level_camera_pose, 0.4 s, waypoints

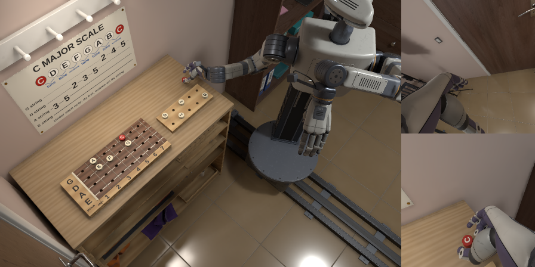R -61 1343 1117, -70 71 -3, -4 1 100, 29, tips 14 16 124, 15 77 125, 6 43 72, -10 41 62, -22 40 57. L 344 968 559, 0 100 0, 22 0 98, 96, tips 15 12 123, 21 -106 124, 4 -106 125, -13 -107 122, -28 -104 102. Base. Camera 1400, 1 86 51, 100 -1 0
R485836529430571497496501600029t500500500i500500500m500500500r500500500l500500500 L586742390500600500522500598096t500500500i500500500m500500500r500500500l500500500 B500500500

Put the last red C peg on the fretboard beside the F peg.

R485834529430571497496501600030t500499500m500500502r500500502l501500503
